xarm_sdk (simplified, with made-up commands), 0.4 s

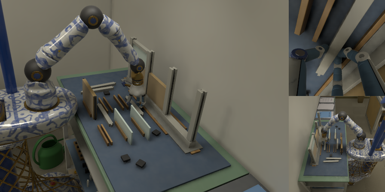R 536 -80 27, 9 0 -100, 100 0 9, 11, tips 0 -27 146, 6 5 143, -3 4 145. Base. Camera -43 -1129 818, 43 74 -51, 89 -46 9
arm.set_servo_cartesian([536.1, -79.6, 26.8, 174.8, 0.1, 90.0])
arm.set_gripper_position(66)
arm.move_thumb(0.0, -27.2, 145.8)
arm.move_index(6.3, 4.5, 143.5)
arm.move_middle(-3.4, 4.4, 145.1)
base.move(0.0, 0.0, 0.0)

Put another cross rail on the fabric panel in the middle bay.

arm.set_servo_cartesian([536.1, -79.6, 38.7, 174.8, 0.1, 90.0])
arm.set_gripper_position(168)
arm.move_thumb(0.0, 5.2, 128.3)
arm.move_index(-24.7, -14.5, 114.5)
arm.move_middle(28.5, -16.9, 111.1)
